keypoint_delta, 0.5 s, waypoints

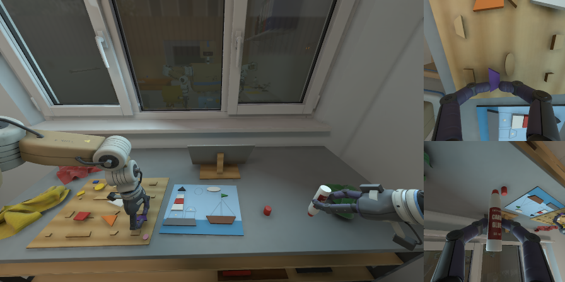R 312 353 255, -34 72 61, -88 -1 -48, 19, tips 0 -18 146, 0 18 146. L -257 528 299, 0 100 0, 0 0 100, 12, tips 0 15 130, 0 -14 130. Base. Head 14 31. Camera 546, 0 52 85, 100 0 0

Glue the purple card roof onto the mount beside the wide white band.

R500500499487500494514500509t500521491i500468483 L578470519500501489500501513t500496498i500506497 B500500500
